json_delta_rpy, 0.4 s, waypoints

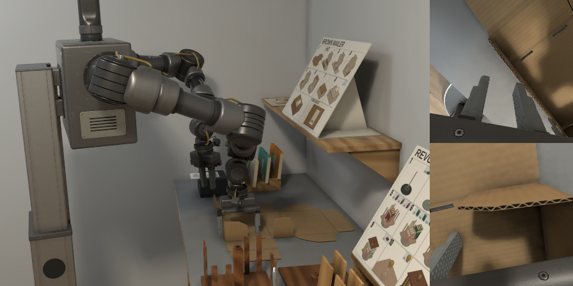R 465 -41 13, 2 -1 -100, -98 20 -2, 109. L 431 169 116, 9 0 -100, 45 -89 4, 33. Base. Camera -111 -1597 711, 30 93 -23, 95 -31 -3

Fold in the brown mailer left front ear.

{"right": {"position": {"x": -0.9, "y": -1.4, "z": -11.1}, "rotation": {"roll": 0.3, "pitch": 2.2, "yaw": 0.2}, "grip": 0.98}, "left": {"position": {"x": -11.0, "y": 1.8, "z": -2.7}, "rotation": {"roll": 1.5, "pitch": -1.2, "yaw": -17.4}, "grip": 0.16}}
